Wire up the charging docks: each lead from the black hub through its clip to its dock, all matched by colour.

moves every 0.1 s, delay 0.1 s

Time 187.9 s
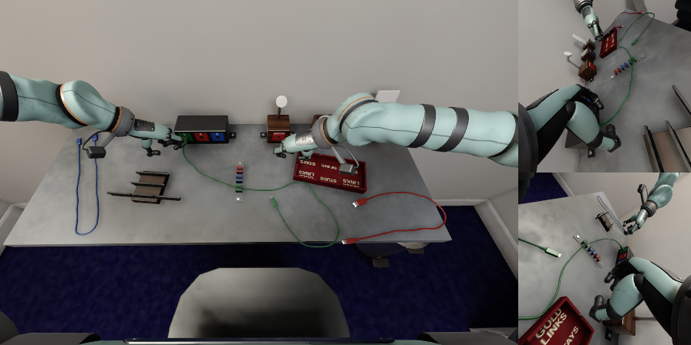C560 R516607328496597524402491519017t514519590i514560592m505536563e606551292 L441608331500600500406500465021t513484590i514438591m505464562e388517279 E500550

R445493490507490516500e462472526
R455498478502484513500e463470521
R468505468497479507500e463469517
R484510463494476500500
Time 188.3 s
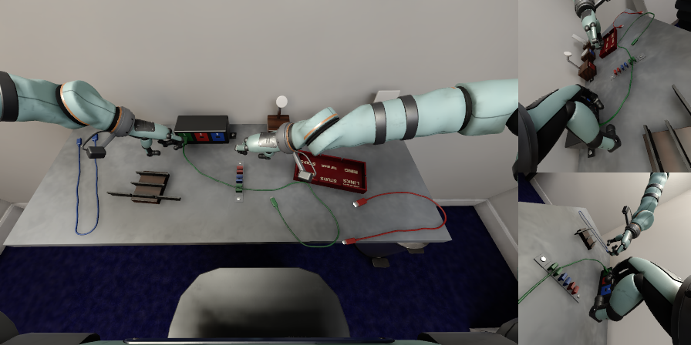C560 R493606323471592527405470501017t514519590i514560592m505536563e591538301 L441608331500600500406500465021t513484590i514438591m505464562e388517278 E500550

R501515463492477493500e466465508
R515517468491479487500e466467505
R526517475491482482500e469471502
R532515482492486480500e475473499
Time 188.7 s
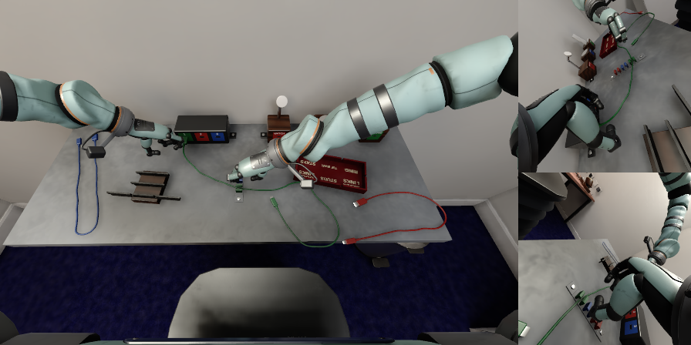C560 R495613307478597507406480473017t514519590i514560592m505536563e578524303 L441608331500600500406500465021t513484590i514438591m505464562e388516278 E500550

R532510489494490482500e479478498
R528506494496493484500e482484498
R521504496497496488500
R512501499498498493500
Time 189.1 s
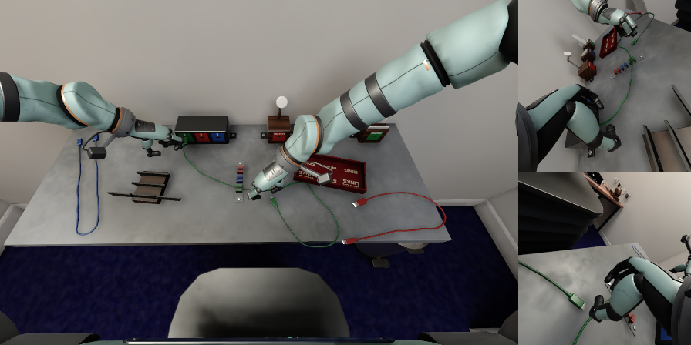C560 R508619303502600497408501461017t514519590i514560592m505536563e571517303 L441608331500600500406500465021t513484590i514438591m505464562e388517279 E500550

hold
R501498499
hold
hold
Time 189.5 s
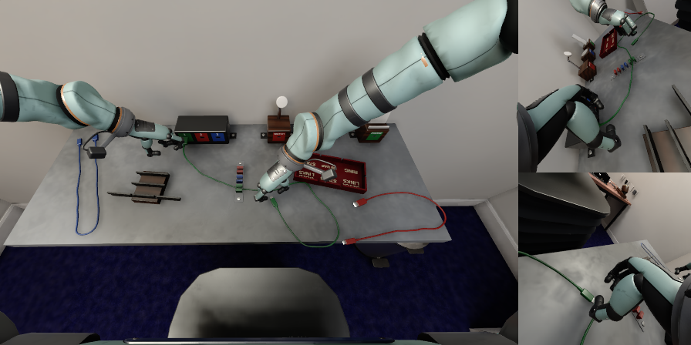C560 R510619303506600496409504460017t514519590i514560592m505536563e570517303 L441608331500600500406500465021t513484590i514438591m505464562e388517279 E500550

hold
hold
R501499499
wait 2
R502504496
R502509494501500501500
R502510493
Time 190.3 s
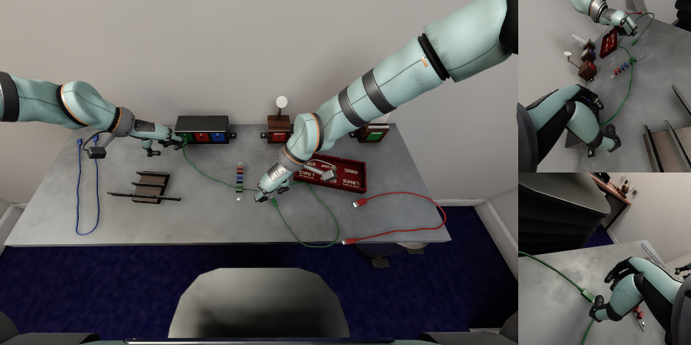C560 R511621302506600496409504460017t514519590i514560592m505536563e570518303 L441608331500600500406500465021t513484590i514438591m505464562e388517279 E500550

R502510494
R502509496
R501508498500499500500
R501508499
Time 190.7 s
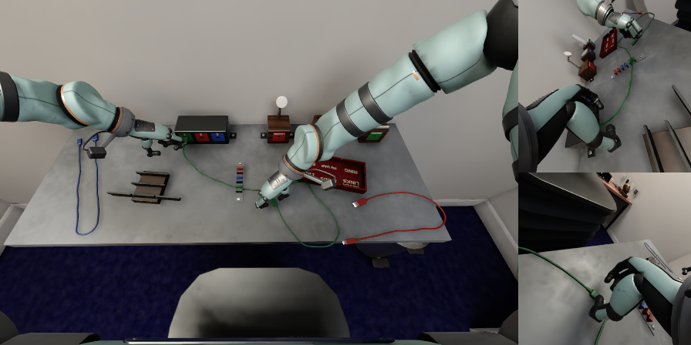C560 R511625301506600496409504460017t514519590i514560592m505536563e570522304 L441608331500600500406500465021t513484590i514438591m505464562e388517279 E500550

R501507499
R501508499
R500509499
hold
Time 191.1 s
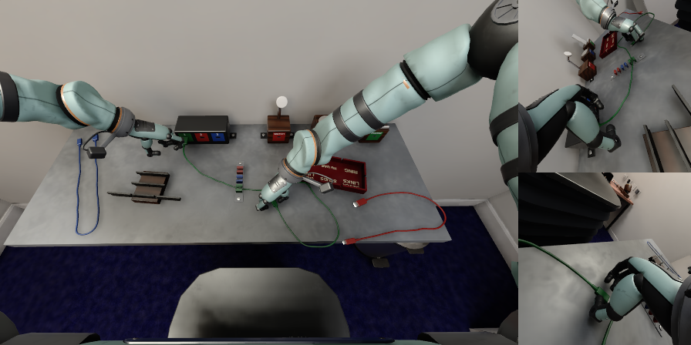C560 R511629301506600496409504459016t514519590i514559591m505536563e569526306 L441608331500600500406500465021t513484590i514438591m505464562e388517279 E500550

R502502499
hold
Ri499502502
hold
R502502500500500500500
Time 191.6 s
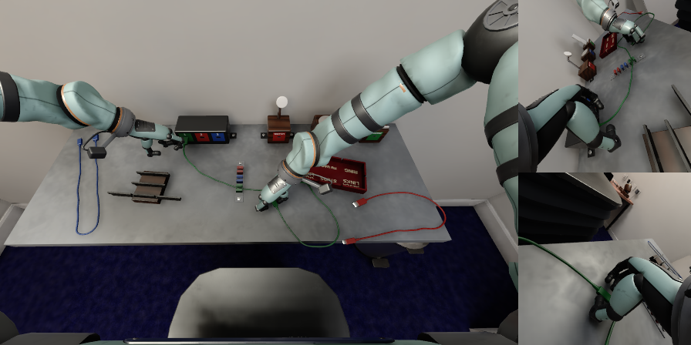C559 R511630301505600496409503459016t514519590i514559590m505536563e570526306 L441608331500600500406500465021t513484590i514438591m505464562e388517279 E500550

R502502500500500501500t501501501i499502503
hold
Ri499502503
R501502500500501500500i499502503
